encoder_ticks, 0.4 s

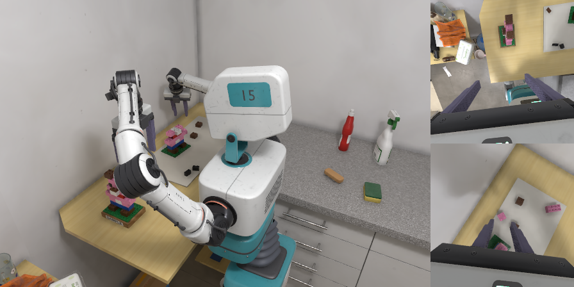R joints 109 40 -104 47 -97 93 72, 613 -501 152, 12 -31 -94, -93 -37 1, 47. L joints 161 30 -118 87 148 -109 51, 331 173 379, 0 0 -100, 0 -100 0, 128. Torso joints 342. Base. Camera -286 838 1004, 39 -74 -55, -89 -46 0
3294,2507,859,2577,943,3112,2863,47,3884,2395,711,3037,3729,812,2630,128,342,0,0,2048

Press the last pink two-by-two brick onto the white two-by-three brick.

3200,2644,890,2680,965,2908,2475,47,3884,2396,710,3038,3729,812,2629,128,342,0,0,2048
